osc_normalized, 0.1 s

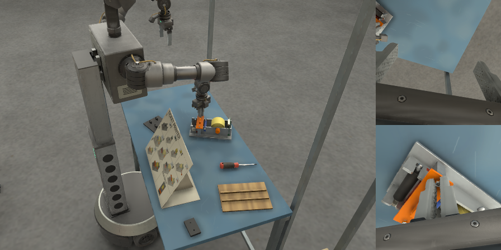R 466 -125 940, 0 0 -100, 95 32 0, 7. L 362 140 1333, 0 0 -100, 0 100 0, 110. Base. Camera -248 -1452 2124, 33 69 -64, 91 -42 0

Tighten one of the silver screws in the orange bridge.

[0.000, 0.000, 0.000, -0.001, 0.000, -0.323, 1.00, 0.000, 0.000, 0.000, 0.000, 0.000, 0.000, -1.00, 0.000, 0.000, 0.000]
